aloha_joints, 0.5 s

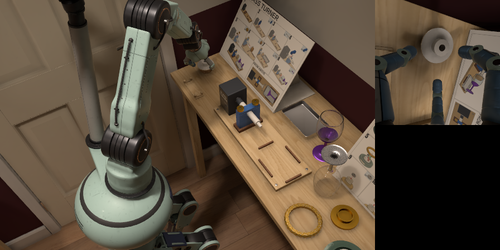R joints -41 18 113 -20 13 72, 393 372 78, 33 33 -88, 93 -30 23, 71, tips 0 -43 147, 38 22 147, -38 22 147. Torso joints 178. Base. Camera -72 -762 1101, 19 63 -75, 90 -42 -13
[-0.722, 0.320, 1.980, -0.346, 0.224, 1.259, 0.50, 0.000, -0.043, 0.147, 0.038, 0.022, 0.147, -0.038, 0.022, 0.147, 0.178, 0.000, 0.000, 0.000]

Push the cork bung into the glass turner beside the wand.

[-0.719, 0.432, 1.939, -0.459, 0.157, 1.366, 0.50, 0.000, -0.044, 0.147, 0.037, 0.022, 0.146, -0.038, 0.022, 0.146, 0.178, 0.000, 0.000, 0.000]
